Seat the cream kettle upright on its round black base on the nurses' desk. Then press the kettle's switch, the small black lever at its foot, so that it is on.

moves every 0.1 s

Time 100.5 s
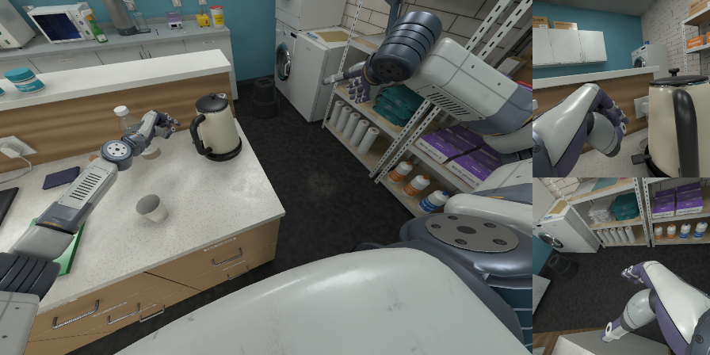C552 R554562379449558563586533539096t515488623i521606624m504606625r487607622l472604602e623557302 L419604391551560562514565425000t521456580i517452625m507457575r490460566l478461560e387594263 E477553

L505519511494507517500
L505519512493506517500
L507521513493505517500
L506521514492503517500
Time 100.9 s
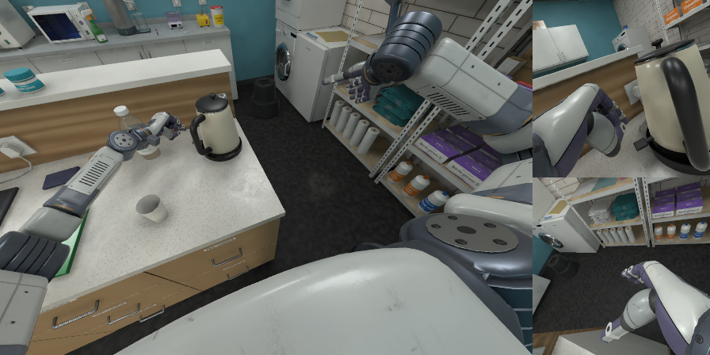C552 R554562379449558563586533539096t515488623i521606624m504606625r487607622l472604602e623557302 L420613396539576551492558419000t521456580i517452625m507457575r490460566l478461560e390588271 E477553

L506522514492502517500
L505519514492501515500
L505516513493500512500
L504513511494500510500
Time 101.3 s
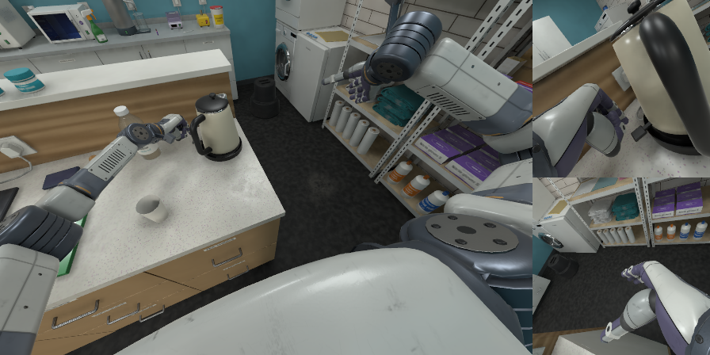C552 R554562379449558563586533539096t515488623i521606624m504606625r487607622l472604602e623557302 L422622401523588542479546414000t521456580i517452625m507457575r490460566l478461560e396582280 E477553

L503509507496500507500
L501505503
hold
hold
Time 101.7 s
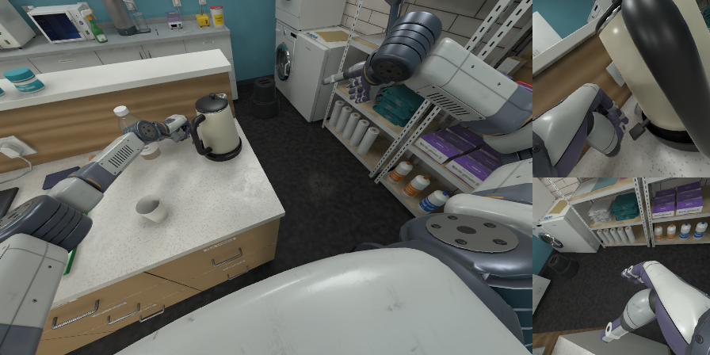C552 R554562379449558563586533539096t515488623i521606624m504606625r487607622l472604602e623557302 L422624403517591538476542412000t521456580i517452625m507457575r490460566l478461560e400580283 E477553

hold
L500506500
L500511500
L500515499
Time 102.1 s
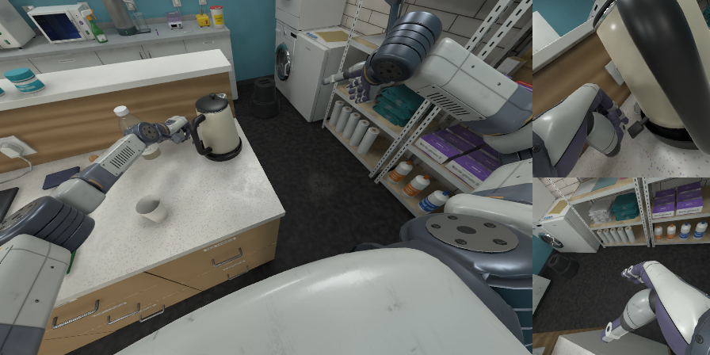C552 R554562379449558563586533539096t515488623i521606624m504606625r487607622l472604602e623557302 L422626403517591538476542412000t521456580i517452625m507457575r490460566l478461560e400582283 E477553

L500514499
L500513500
L500511500
L500510500i500501500
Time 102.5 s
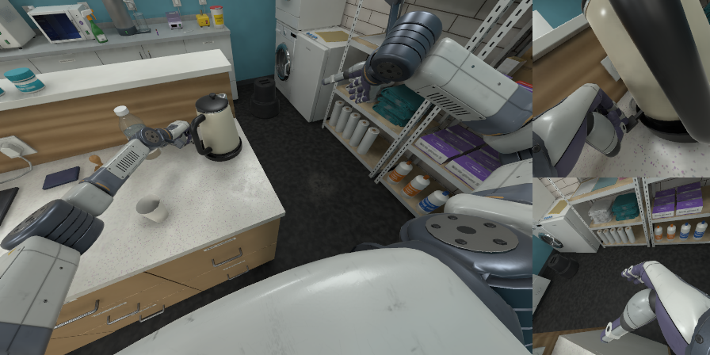C552 R554562379449558563586533539096t515488623i521606624m504606625r487607622l472604602e623557302 L423631403517591539476542412000t521456580i517452625m507457575r490460566l478461560e403585283 E477553

L500510500500500501500
hold
L500502500e498497500
L500494500i500499500
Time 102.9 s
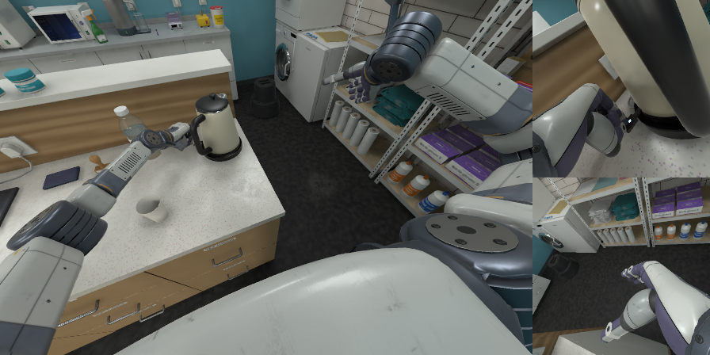C552 R554562379449558563586533539096t515488623i521606624m504606625r487607622l472604602e623557303 L423633403517591539476542413000t521456580i517453624m507457575r490460566l478461560e403585284 E477553

L500484500
L499472498
L497467492i500498501
L495465482i500498501
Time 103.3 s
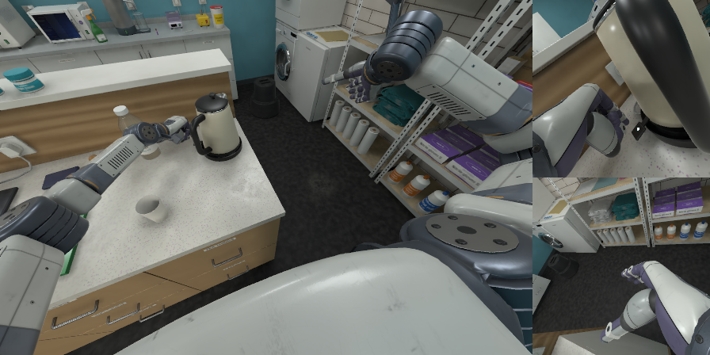C552 R554562379449558563586533539096t515488623i521606624m504606625r487607622l472604602e623557302 L422623401516591539476542412000t521456580i518454624m507457575r490460566l478461560e397579281 E477553

L493468473e463475477
L492471471
L493474473
L495479477
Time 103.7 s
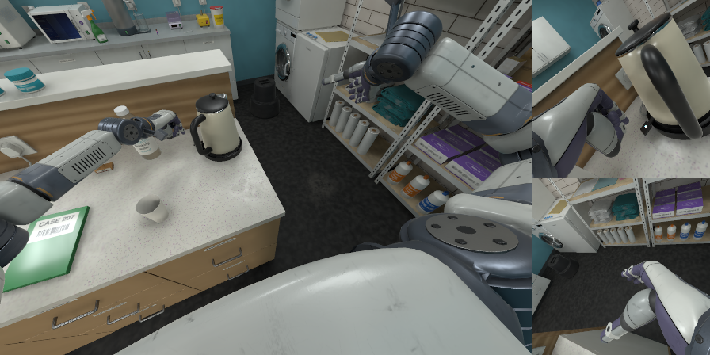C552 R554562379449558563586533539096t515488623i521606624m504606625r487607622l472604602e623557302 L419611391516591539476542412000t521456580i518453624m507457575r490460566l478461560e384570272 E477553

L497483482
L498490490
hold
hold
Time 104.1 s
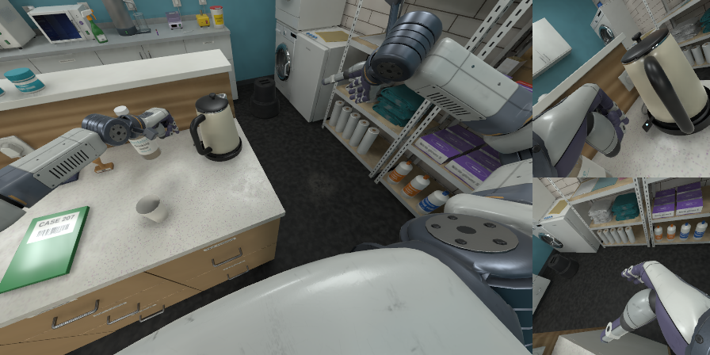C552 R554562379449558563586533539096t515488623i521606624m504606625r487607622l472604602e623557302 L418607386516591539476542412000t521456580i518453624m507457575r490460566l478461560e379568268 E477553

hold
hold
hold
hold
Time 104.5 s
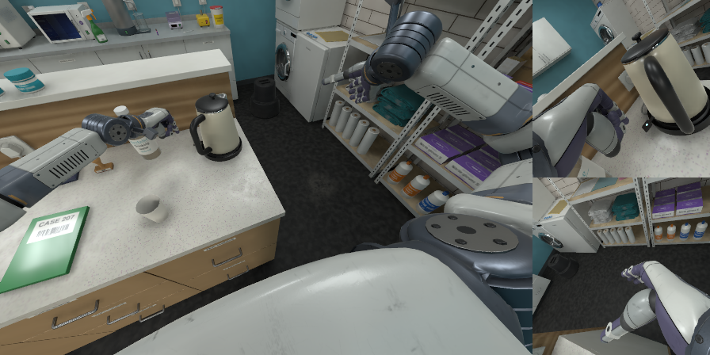C552 R554562379449558563586533539096t515488623i521606624m504606625r487607622l472604602e623557302 L418607386516591539476542412000t521456580i518453624m507457575r490460566l478461560e379568268 E477553

hold
hold
hold
hold
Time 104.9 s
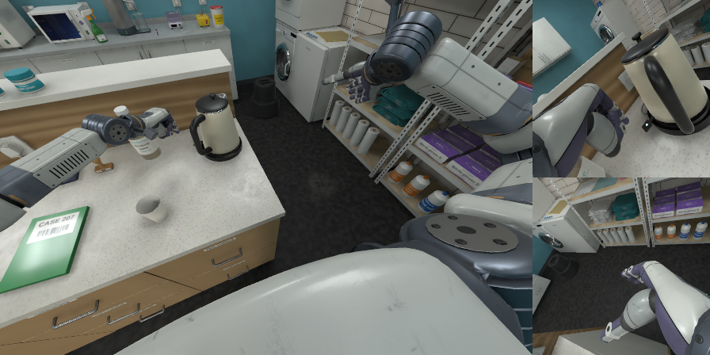C552 R554562379449558563586533539096t515488623i521606624m504606625r487607622l472604602e623557302 L418607386516591539476542412000t521456580i518453624m507457575r490460566l478461560e379568268 E477553

done
